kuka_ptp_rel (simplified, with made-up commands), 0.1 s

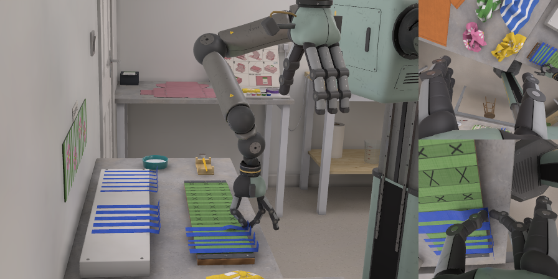R joints 75 25 -123 108 -55 -25 8, 357 -115 37, 0 1 -100, -95 31 0, 1, tips 0 -9 144, 23 89 140, 0 9 146, -23 78 145. L joints -31 144 27 82 -79 46 -156, 548 425 527, 0 0 -100, 0 -100 0, 126, tips 0 76 145, 23 -74 147, 0 -74 147, -23 -74 147. Torso joints 866. Base. Camera 1093 1246 720, -39 -88 -27, -92 40 3

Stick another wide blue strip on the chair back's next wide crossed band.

R: GRIP(19.5)
R: SET_thumb({thumb_x 0.0, thumb_y -1.3, thumb_z 0.7})
R: SET_index({index_x 0.0, index_y 0.9, index_z -1.0})
R: SET_ring({ring_x 0.0, ring_y 5.2, ring_z -3.1})
L: PTP_REL {A1 -0.06, A2 0.04, A3 0.00, A4 -0.06, A5 0.01, A6 0.03, A7 -0.01}
